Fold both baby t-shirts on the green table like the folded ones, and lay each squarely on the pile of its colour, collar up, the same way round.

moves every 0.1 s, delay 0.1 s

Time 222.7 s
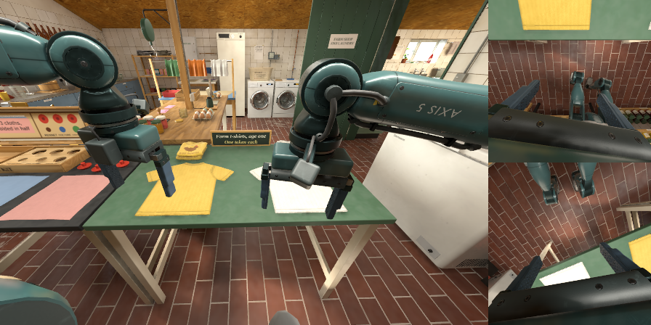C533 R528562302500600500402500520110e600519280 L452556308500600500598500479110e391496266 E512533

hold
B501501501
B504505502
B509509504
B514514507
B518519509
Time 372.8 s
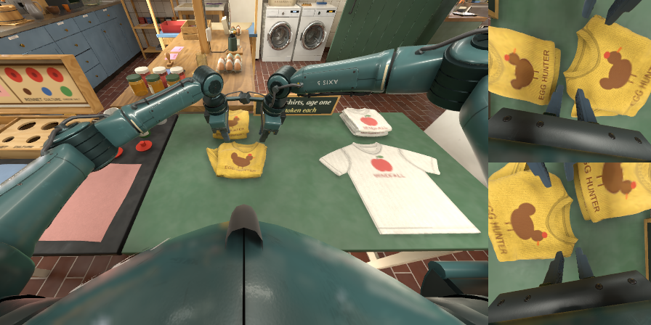C550 R520598360486598517500483598023e583520305 L489598363514598517500517402024e424555305 E500550

R499503502498500500500 L500503499498500500500
R497507505495500500500 L499507499496500500500
R495512507492500500500 L498511500492500500500
R495515508491500500500 L497515500490500499500
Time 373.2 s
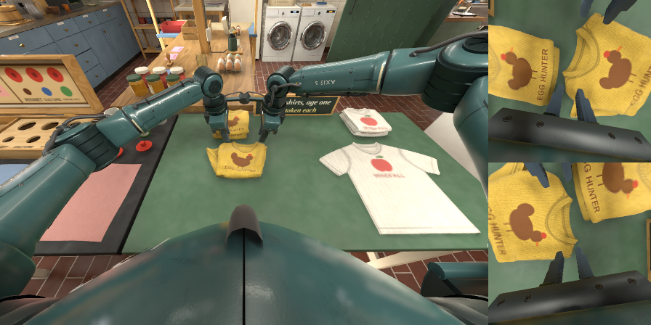C550 R519600361486598512500488599023e579524307 L489600362514598513500513401024e426556305 E500550

R496518505492500500500 L498518500491500499500
R496518503494500500500 L499519500494500500500
R498515501496500500500 L500515500496500501500
R499511501498500500500 L500511500
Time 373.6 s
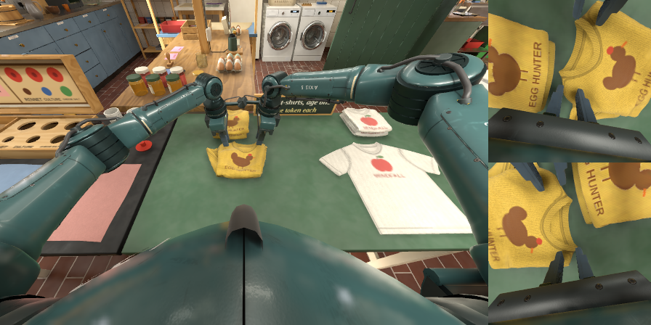C550 R517607363486599501500499600023e573531309 L488607362514599501500501400024e430558306 E500550

R500506500499500500500 L499506500
hold
R500501500
hold
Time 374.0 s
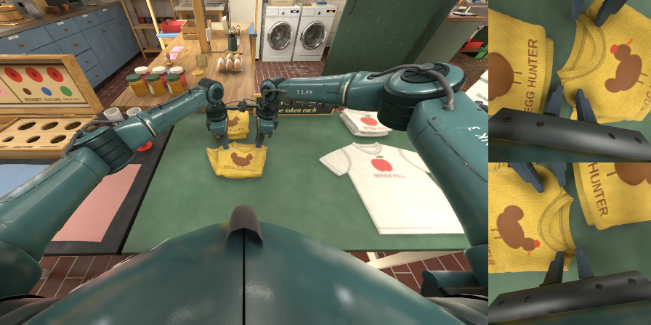C550 R517609363486599500500500600023e573532309 L488610362514599500500500400024e431558306 E500550

L500501500
R500501500 L500502500
R500502500 L501503500
R500504500 L501503500
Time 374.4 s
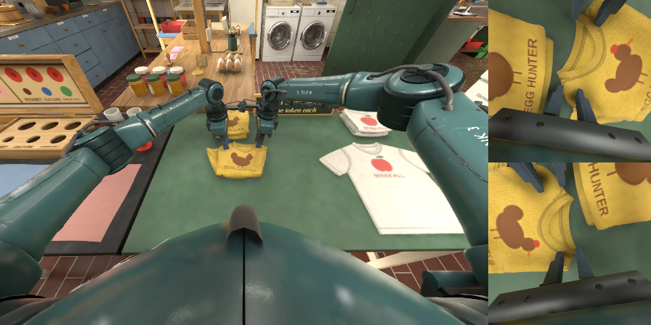C550 R517610363486599500500500600023e573532309 L488610362514599500500500400024e431559306 E500550

R499504500 L500504500
R499504500 L500504500
R500503501
R500503501
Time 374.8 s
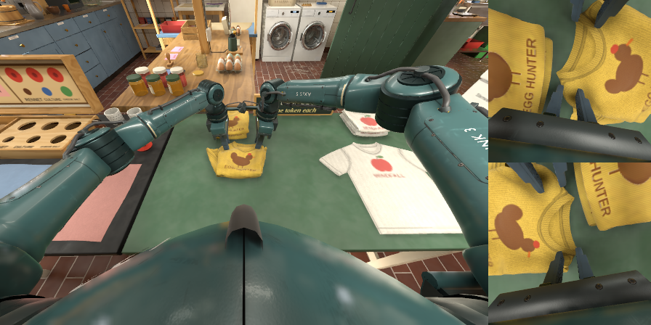C550 R517611363486599500500500600023e572533310 L488611363514599500500500400024e431559306 E500550

L501504500
R500503500
R500504500500500500494 L500504500500500500494
hold
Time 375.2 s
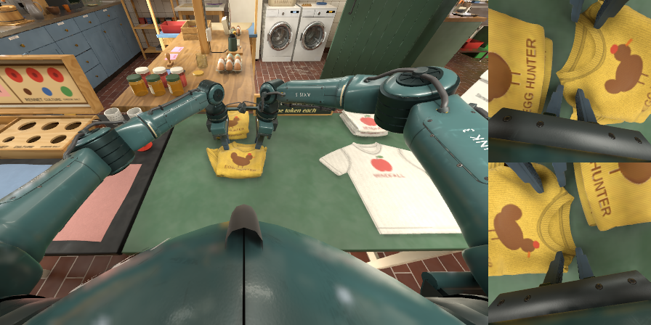C550 R517611363486599500500500600023e572533310 L488611363514599500500500400020e431559306 E500550

R500503499500500500490 L500504499500500499493
R500503499 L500504499
R500504499500500500496 L500504499500500500496
R500504498 L500504498
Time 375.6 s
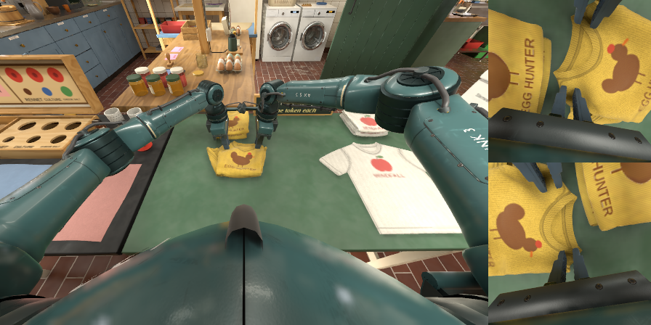C550 R516611363486599500500500600010e572533310 L488611362514599500500500400010e431559306 E500550

R501503498500500500497 L500504498500500500497
L500504498
R500504499501500500495 L500504499500499500495
L500504499
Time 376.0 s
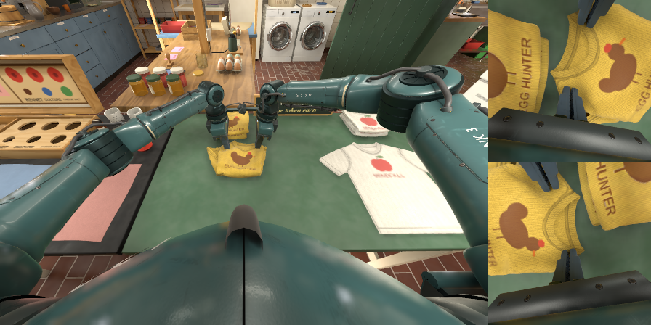C550 R516611362486599500500500600000e573533310 L488611361514599500500500400000e430560306 E500550

R501504499 L499504499
hold
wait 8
R500503499 L500503500
R500499499 L500500500
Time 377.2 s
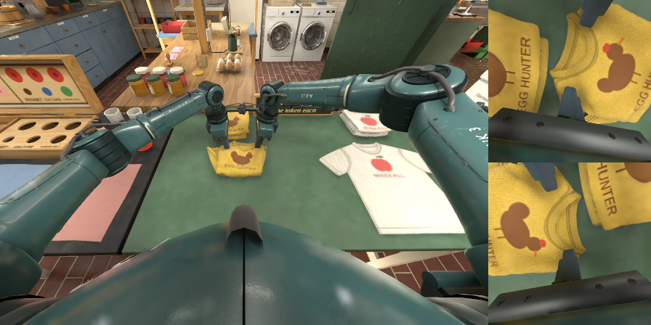C550 R516611362486599501500499600000e574532310 L488610361514599500501500400000e430560305 E500550

R500495499499500500510 L499495499500500500510
R500490499498500500508 L499490499499500500508
R500486498498500500517 L500487499498500500520
R500488496497500500500 L501489498496501500500
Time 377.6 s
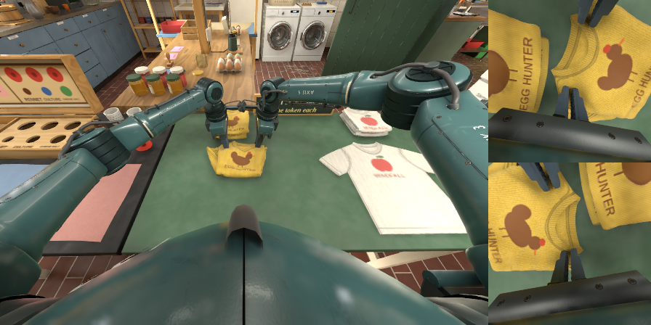C550 R516607361486599498500501600006e574531309 L488607360514599499501499400012e429558306 E500550

R501492495496500500521 L500493498495501500515
R500496496496500500500 L500497498495500500500
R500497496 L500498498496500500500
hold
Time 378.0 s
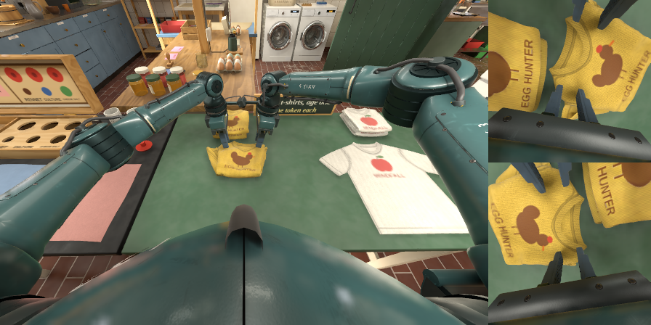C550 R517605359486599494500506600027e574530309 L488605359514599492500492400027e432557306 E500550

R500500499499500500500
R500501500
hold
hold
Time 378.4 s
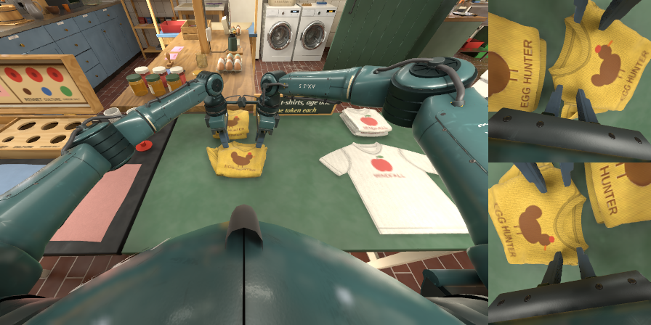C550 R517605359486599493500507600027e574530309 L488605359514599491500491400027e432557307 E500550

R500503501 L500503501
R500507502 L500508501
R500511502499500500500 L500511501
R500511502 L500511502
R499508502499500500500 L500507502
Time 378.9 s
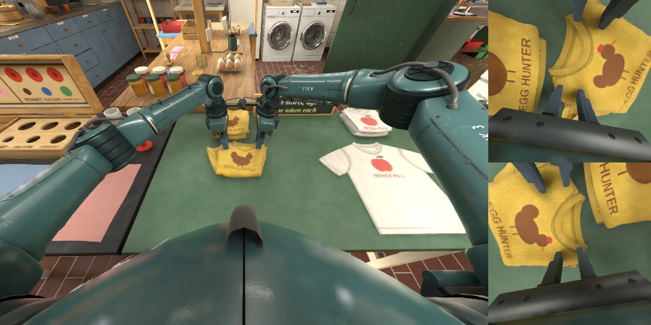C550 R517608359486599492500508600027e572533309 L488608360514599491500491400027e433558306 E500550

R500504501 L500504501
R500501500 L500501500
hold
hold
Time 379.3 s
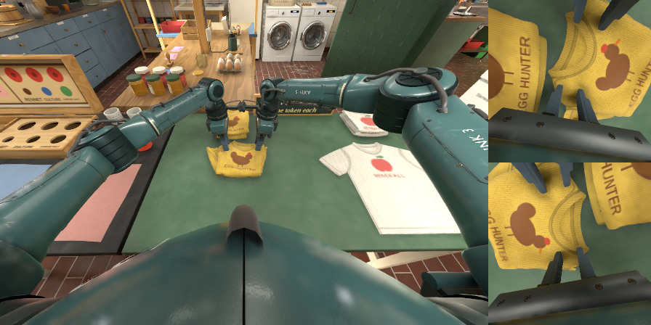C550 R517610360486599491500509600027e572534310 L488609360514599491500491400027e433558306 E500550

hold
R500501500 L500502500
R500503500 L500503500
R500504500 L501504500
R499504500 L501504500
R499504500 L501504499
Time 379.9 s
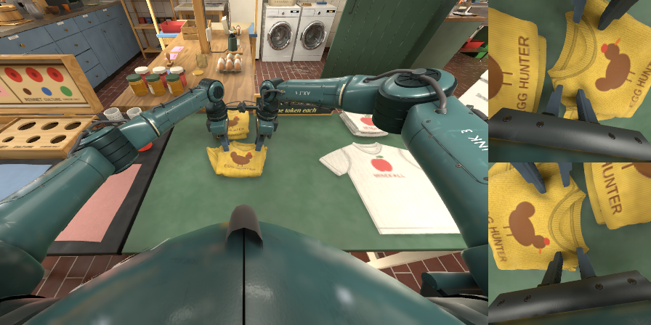C550 R517611360486599491500509600027e571534310 L488610360514599491500491400027e433559306 E500550

R499504499500500500497 L501504499
R500503499500500500509
R500503500
hold
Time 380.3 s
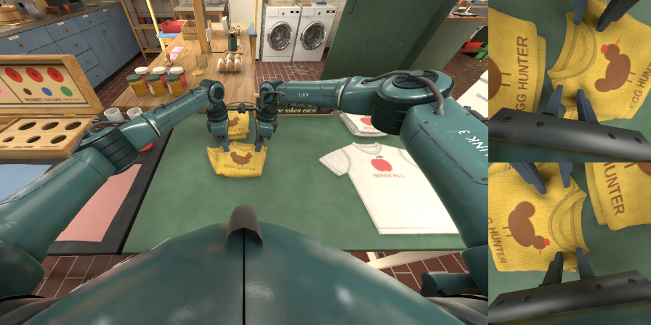C550 R516611360486599492500508600026e571535310 L488611360514599492500492400027e433559306 E500550

hold
R500504500 L501504500
R500504500500500500497 L501504500500500500496
R500504499
R500504499500500500495 L500504499500500500495
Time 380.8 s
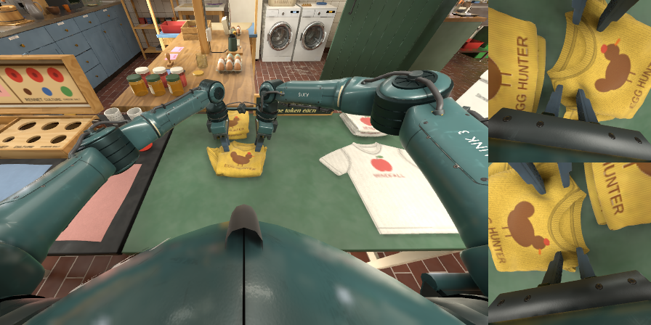C550 R516611360486599491500509600024e571535310 L488611360514599492500492400023e433559306 E500550

R500504499 L500504499
R500504500500500500496 L500504499500499500497
R500504499 L500504499
R500504499500500500496 L500504499500500500495
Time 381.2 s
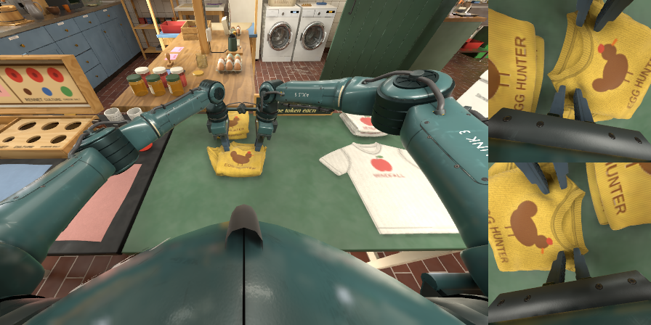C550 R516611359486599491500509600016e572534310 L488611360514599492501492400017e433559306 E500550

hold
R500504499500500500496 L500504499500500500497
hold
R501504499500500500497 L499504499500500500497
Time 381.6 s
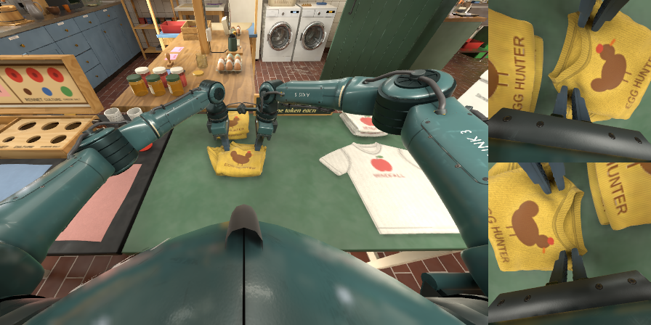C550 R516611359486599491500509600010e572534310 L488611359514599492500492400010e433559306 E500550

R501504498
L499504499
R501504498 L499504498
hold
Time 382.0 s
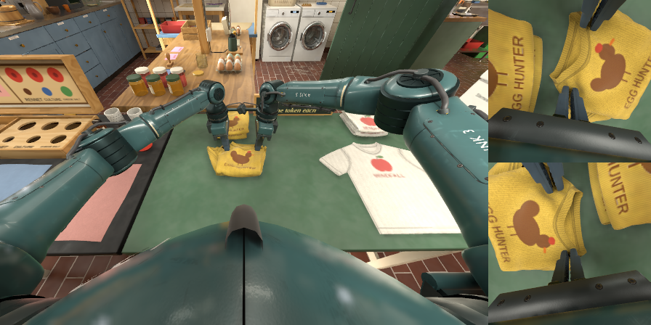C550 R516611359486599492500508600005e573534310 L488610359514599492500492400006e432560306 E500550

hold
R500504499
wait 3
L500505499
hold
R500505499 L500504499499500500500
hold
hold
R500504498
hold
hold
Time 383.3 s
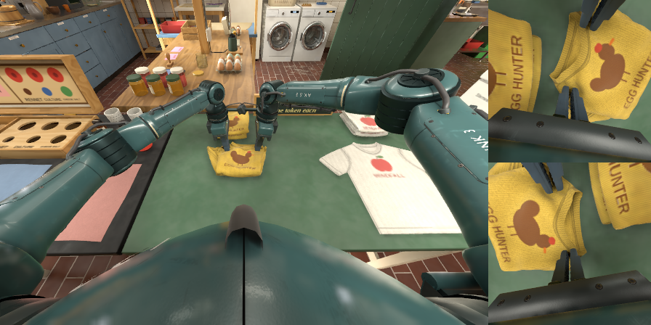C550 R516611358486599492500508600005e573534310 L488610359514599492500492400006e432560306 E500550

hold
hold
hold
hold
hold
hold
hold
hold
hold
hold
hold
hold
hold
R500505499
hold
R500504499
hold
hold
hold
hold
hold
hold
hold
hold
hold
R500505499
hold
R500504499
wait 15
R500500499500500500500 L499500499500500500500
R500495498501500500500 L499495499501500500500
R500487497502500500500 L499488498502500500500
R500480497503500500495 L499481497503500500500
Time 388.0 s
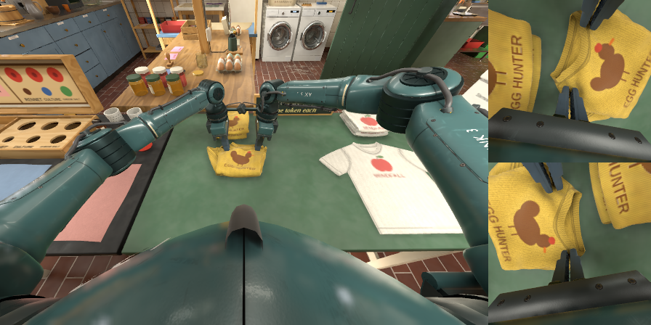C550 R516610357486599493500507600004e574532309 L488609358514599493500493400005e430559305 E500550

R500478495504500500500 L498479496505500500495
R499479493506500500500 L497480494506500500500
R499480491506500500500 L497481492506500500500
R498481490505500500500 L497481490505500500500
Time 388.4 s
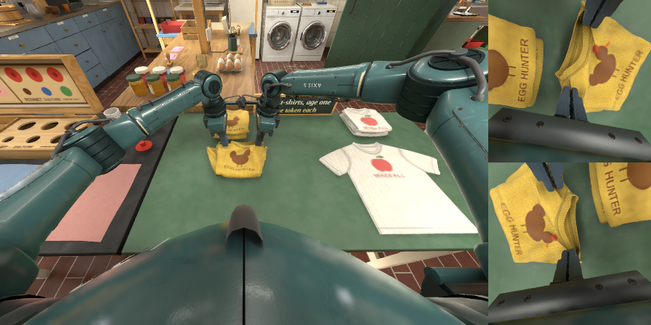C550 R516601355486599500500500600002e579524307 L487600356514599500500500400003e424557305 E500550

R497482489505500500500 L497481489505500500500
R497483489505500500500 L497482489504500500500
R498486491503500500500 L497486491503500500500
R499491494502500500500 L498490494502500500500
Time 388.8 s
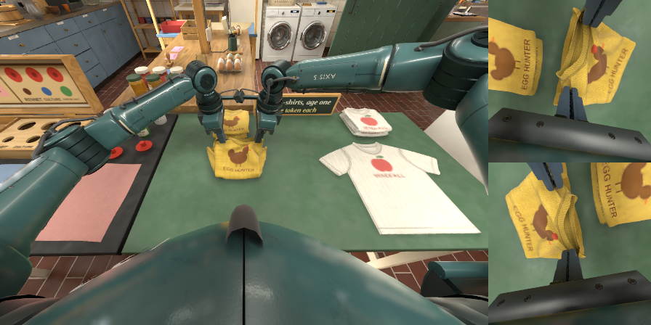C550 R515593351486599507500492600002e583518305 L486593351514599507500507400003e419556303 E500550

R499496497 L499495497
hold
hold
R500500500 L500501500
hold
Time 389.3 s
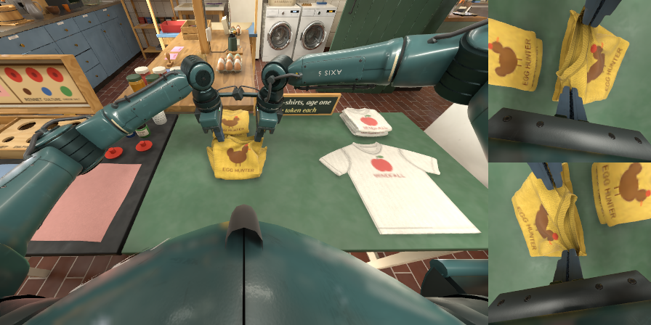C550 R514591350486599508500491600002e583517305 L486591350514599508500508400003e418555303 E500550

hold
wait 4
R500496500e499493500 L501496500e499494500
R500488500e499485500 L501489500e499487500
R500480500e499479500 L500480500501500500500e499480500
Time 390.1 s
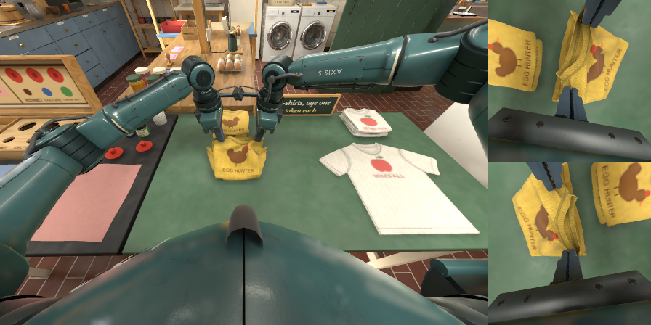C550 R514591350486599508500491600002e583516305 L486591350514599508500508400003e418555303 E500550

R500475500e500477500 L499475500e499477500
R500473500e500476499 L499472500e500475501
R501476500e500478499 L500476500e500478501
R501482500e500482500 L500482500e500482500
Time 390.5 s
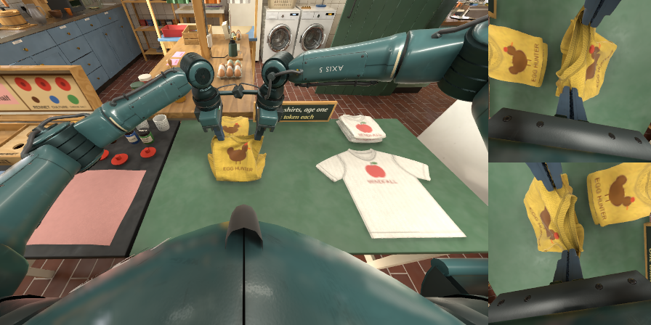C550 R515589350486599509500491600002e583515304 L486589350514599509500509400003e418554303 E500550

R500483500e500482501 L500483500e500482500
R500481500e500481501 L500481500e500480500
R500479500e500480500 L500479500e500479500
R500483500e500481501 L500483500e500482500
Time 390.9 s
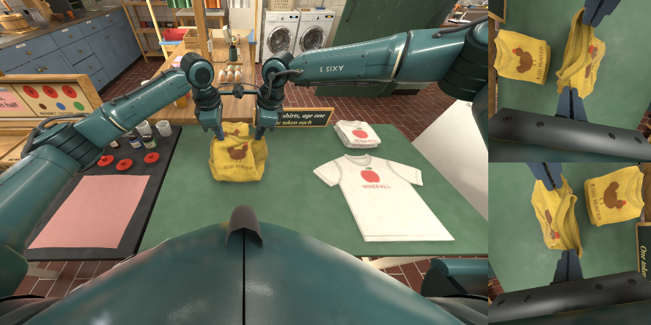C550 R515589350486599508500491600002e583516304 L486589350514599509500509400003e418554303 E500550

R500491500e499486501 L500491500e500487499
R500498500e499495501 L500498500
hold
hold
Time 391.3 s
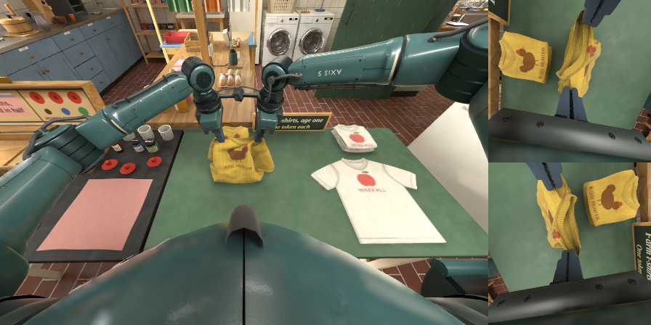C550 R515591350486599508500492600002e583517305 L486591350514599509500509400003e418555303 E500550

hold
hold
hold
hold
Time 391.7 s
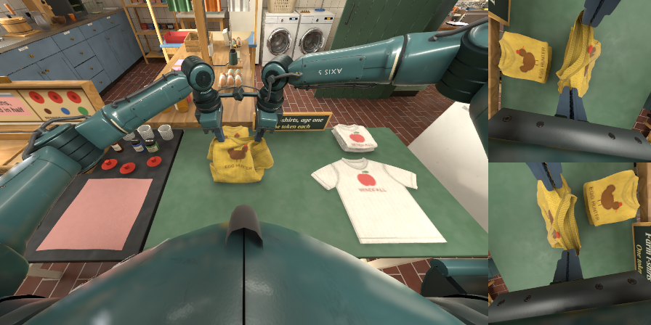C550 R515591350486599508500491600002e583516305 L486591350514599509500509400003e418555303 E500550

hold
hold
hold
hold
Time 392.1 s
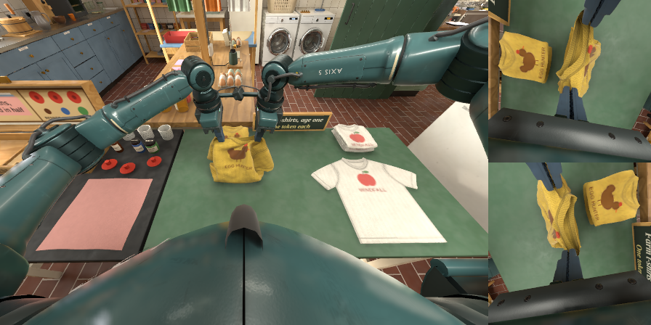C550 R515591350486599508500491600002e583516305 L486591350514599509500509400003e418555303 E500550

hold
hold
hold
hold
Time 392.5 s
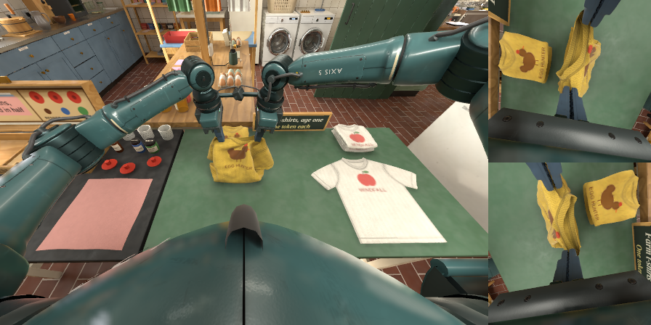C550 R515591350486599508500491600002e583516305 L486591350514599509500509400003e418555303 E500550

hold
hold
hold
hold
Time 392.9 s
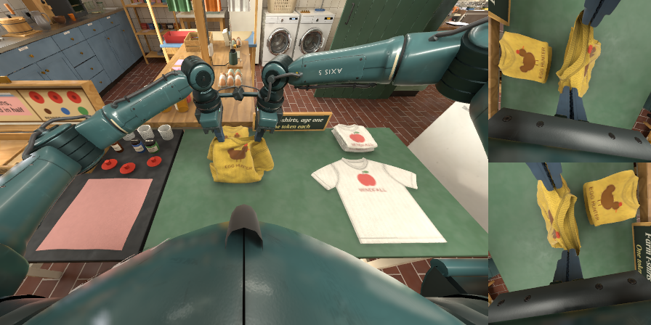C550 R515591350486599508500491600002e583516305 L486591350514599509500509400003e418555303 E500550

hold
hold
hold
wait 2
R499499494 L499499494
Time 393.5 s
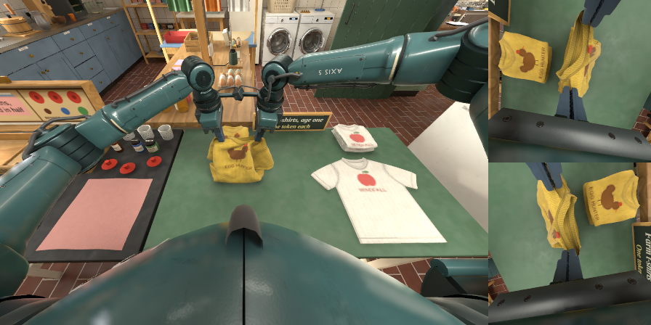C550 R515591350486599508500491600002e583516305 L486591350514599509500509400003e418555303 E500550

R498498487 L498498487
R497497480 L498497480499500500500
R496498475499500500500 L498497475
R496498472 L497498472
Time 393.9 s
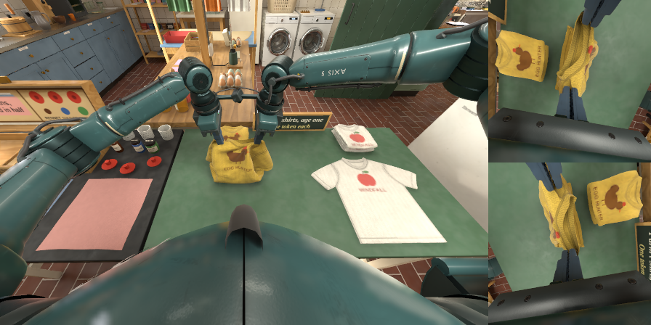C550 R514590344486599509500491600002e585514303 L485590344514599508500508400003e414556301 E500550

R496499471499500499500 L497499471499500500500
R497500471 L497500471
R497501472 L498501472499500501500
R498503472 L498503472
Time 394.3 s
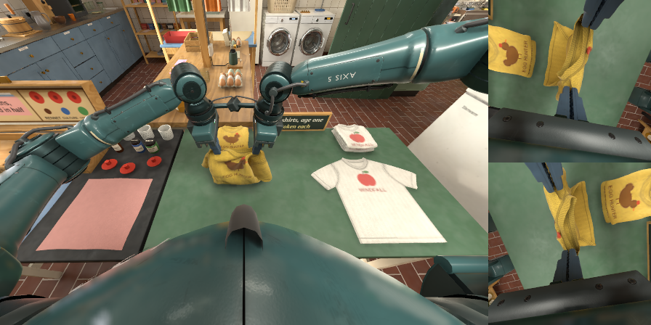C550 R512590331487599508500492600002e587511302 L484590331514599508500508400003e410558298 E500550

R498506472e501494498 L498506473
R498509473e499495499 L497509474
R497511475e498498500 L498512475
R498514476499500500500e497501501 L498514475
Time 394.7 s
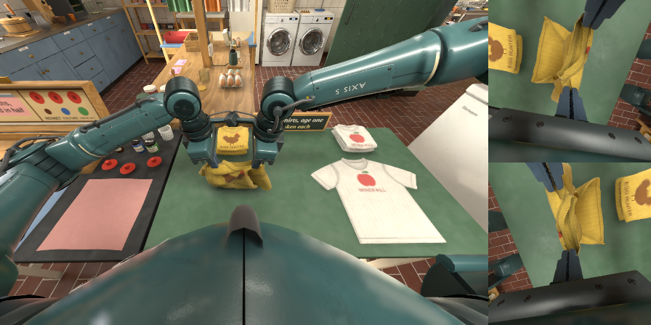C550 R511593320486599508500492600002e587510301 L482593320514599507500507400003e406561295 E500550

R499515475 L499514475
R499515475 L499514476
R499515476 L499515477
R499516477501500500500 L498517478501500500500
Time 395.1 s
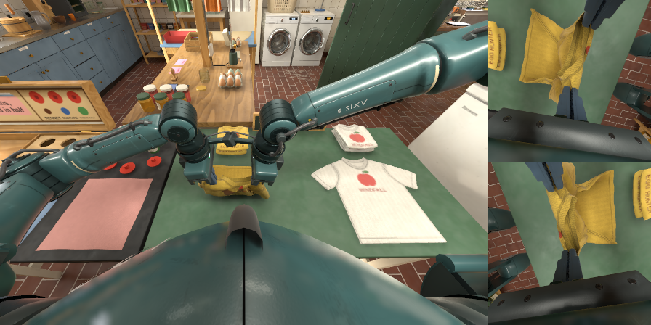C550 R510599309486599507500493600002e585511302 L482599309514599507500507400003e403565291 E500550

R499517478502500500500 L498518478
R499518479 L499518478502500500500
R499519480501500500500 L499518480
R499520480502500500500 L498520480502500501500
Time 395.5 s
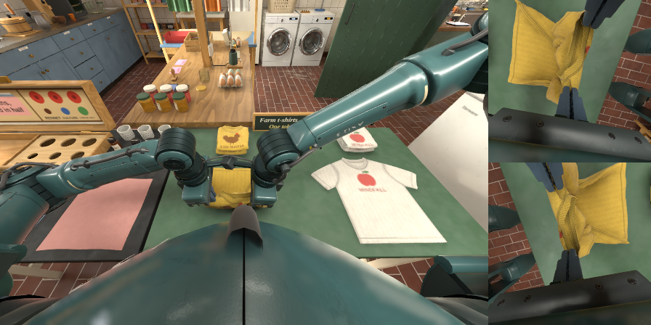C550 R510606300486599509500491600002e581514305 L481606300514599510500510400003e400569286 E500550

R499520481502500500500 L499521481
R500521482502500499500 L499521481502500500500
R500521482503500499500e486516508 L499521482503501500500
R500521482503500500500e483518506 L499522483503500500500
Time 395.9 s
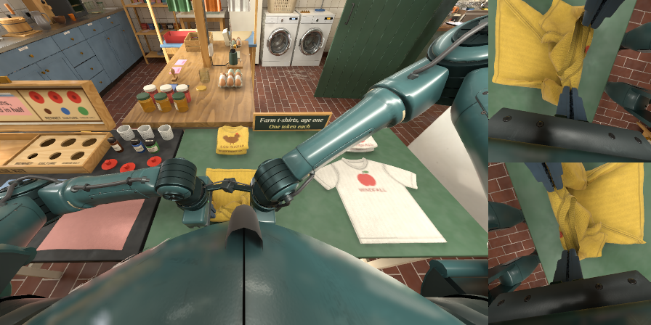C550 R509615292487598512500488599002e575521308 L481615292514598512500512401003e399574281 E500550

R500521484503500500500 L499521484503500500500
R500518488503500500500 L499518487503500500500
R500513492 L500513491503500500500
R500507496501500500500 L500507495
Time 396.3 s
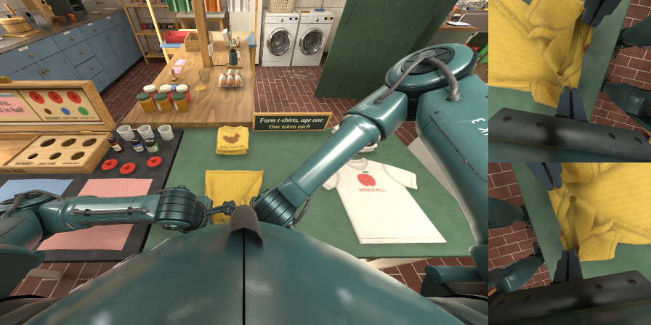C550 R509623286486598517500483599002e571529310 L481623286514598517501517401003e398578277 E500550

hold
hold
hold
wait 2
L500499501
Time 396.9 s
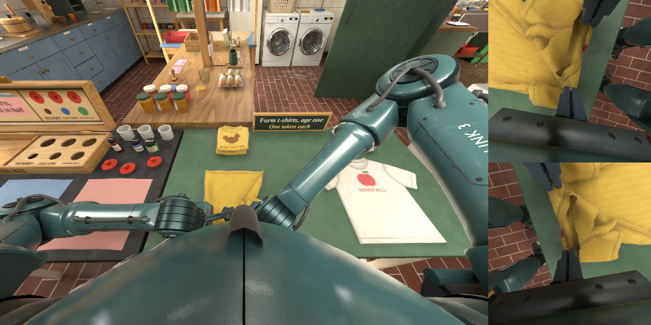C550 R509625285486598517500483599002e570530310 L481624285514597517501517402003e398578276 E500550

hold
hold
hold
R499494506 L498495506499500500500
R497488512499500500500 L496489513
